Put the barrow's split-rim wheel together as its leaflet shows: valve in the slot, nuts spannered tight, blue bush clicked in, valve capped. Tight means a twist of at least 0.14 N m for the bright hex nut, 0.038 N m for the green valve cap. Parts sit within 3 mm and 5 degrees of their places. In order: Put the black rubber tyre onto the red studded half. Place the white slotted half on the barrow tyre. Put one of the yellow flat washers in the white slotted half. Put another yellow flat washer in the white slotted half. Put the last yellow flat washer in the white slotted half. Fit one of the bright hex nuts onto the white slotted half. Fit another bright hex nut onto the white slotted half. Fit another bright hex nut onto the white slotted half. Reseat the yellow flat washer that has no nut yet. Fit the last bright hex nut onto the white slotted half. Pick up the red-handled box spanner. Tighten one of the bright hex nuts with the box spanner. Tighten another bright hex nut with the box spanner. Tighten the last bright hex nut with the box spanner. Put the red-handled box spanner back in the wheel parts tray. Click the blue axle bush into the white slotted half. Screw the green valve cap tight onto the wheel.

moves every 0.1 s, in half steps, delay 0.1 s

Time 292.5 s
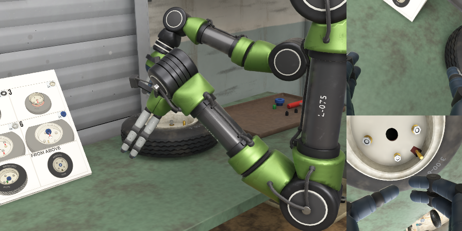C517 R491591584512595472598484486013t500484629i512514630m488515631e575558558 L478588511454581536536480591126t500575646i512426646m488426646e559601448

Re505464497 Le530454488
Re505458497 Le530448486
Re505456497 Le532444485
Re505452497 Le530442486
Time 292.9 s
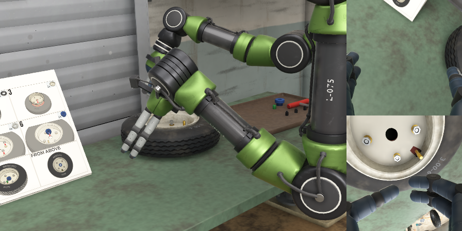C517 R491591584512595472598484486013t500484629i512514630m488515631e576552557 L478589511454581536536480591126t500575646i512426646m488426646e564594446

Re505452497 Le528442488
Re504450497 Le526442488
Re504450499 Le524442489
Re502450500 Le521444492
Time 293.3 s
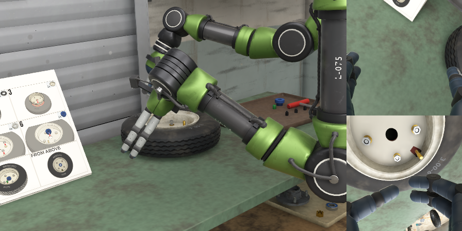C517 R491591584512595472598483486013t500484629i512514630m488515631e577545556 L478589511454581536536480591126t500575646i512426646m488426646e569585444

Re502454500 Le517450492
R504498499e500458500 L504498499e513456493
Re500464500 L502496500e509464496
R502496500 Le505470497
